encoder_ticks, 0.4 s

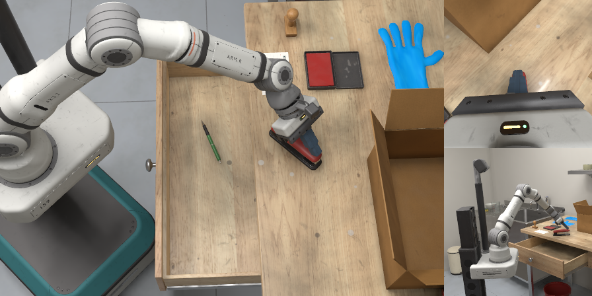R joints -51 40 90 -58 37 -84, 579 465 236, 66 0 -75, -1 -100 -1, 0. Torso joints 469. Camera 838 -141 1566, -29 31 -90, 73 68 0
1465,2506,3067,1384,2467,1095,0,469

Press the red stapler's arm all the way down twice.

1465,2484,3061,1435,2482,1040,0,469
